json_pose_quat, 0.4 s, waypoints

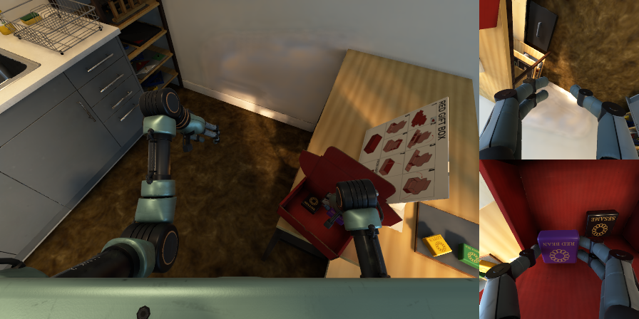R 361 -324 915, 16 -25 -95, 72 69 -6, 53, tips 0 -35 145, 12 35 146, -12 35 146. L 575 105 1030, 28 -34 -90, 11 94 -33, 33, tips 0 26 145, 12 -24 147, -12 -25 147. Base. Head 0 57. Camera 122 -1 1606, 54 0 -84, 0 -100 0
{"right": {"position": [0.361, -0.324, 0.915], "rotation": [0.122, 0.384, 0.911, -0.087], "gripper": 0.053, "thumb": [0.000, -0.035, 0.145], "index": [0.012, 0.035, 0.146], "middle": [-0.012, 0.035, 0.146]}, "left": {"position": [0.575, 0.105, 1.030], "rotation": [0.148, 0.032, 0.973, -0.172], "gripper": 0.033, "thumb": [0.000, 0.026, 0.145], "index": [0.012, -0.024, 0.147], "middle": [-0.012, -0.025, 0.147]}, "base": [0.000, 0.000, 0.000], "head": [0.000, 0.999]}

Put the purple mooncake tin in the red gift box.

{"right": {"position": [0.361, -0.325, 0.885], "gripper": 0.039, "thumb": [0.000, -0.023, 0.143], "index": [0.012, 0.026, 0.145], "middle": [-0.012, 0.026, 0.145]}, "left": {"position": [0.576, 0.106, 1.030], "gripper": 0.034, "index": [0.012, -0.025, 0.147], "middle": [-0.012, -0.024, 0.147]}, "head": [-0.001, 0.999]}
